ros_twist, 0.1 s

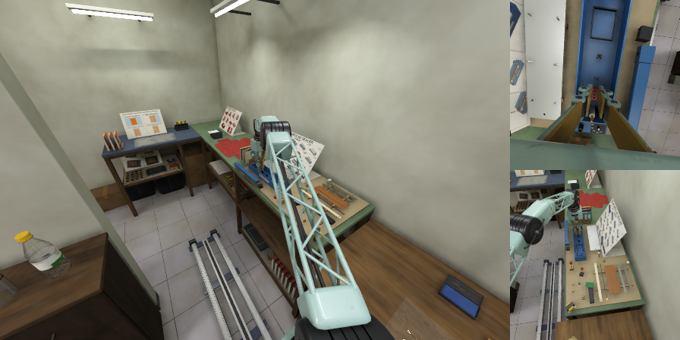R 998 -483 58, -4 0 -100, 1 100 0, 13. Base. Camera 56 162 751, 72 -45 -53, -53 -85 0

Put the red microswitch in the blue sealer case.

twist: {linear: {x: 0.000, y: 0.000, z: 0.000}, angular: {x: 0.02, y: 0.03, z: 0.00}}
gripper: {position: 0.028}
cmd_vel: {linear: {x: 0.000, y: 0.000}, angular: {z: 0.00}}
